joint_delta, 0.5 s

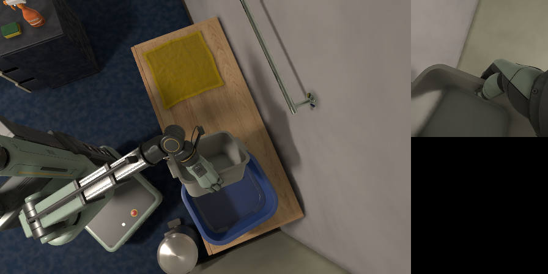R joints -69 114 119 110 -56 -89 75, 444 542 364, 42 11 -90, 89 -27 38, 0, tips 15 42 124, 20 54 125, 4 55 124, -11 54 120. Torso joints 536. Camera 416 500 1335, -11 13 -99, 74 67 0

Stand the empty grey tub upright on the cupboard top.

R499486508508721495610500t502532482i499476487m500495497r499498499
